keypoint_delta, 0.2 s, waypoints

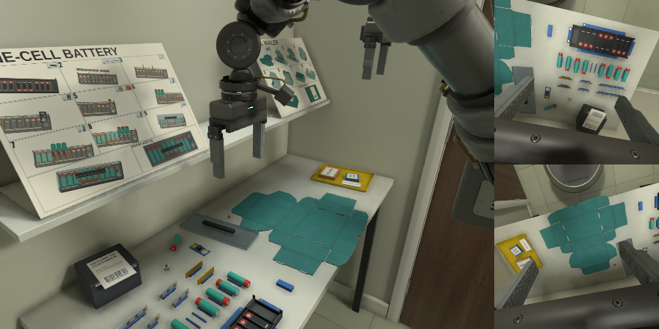R 334 101 853, 0 100 0, -60 0 -80, 110. L -14 231 556, 0 100 0, -60 0 -80, 110. Base. Camera 613, 0 39 92, 100 0 0

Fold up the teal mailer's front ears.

R500500500500500500500500500 L499500501 B463503390
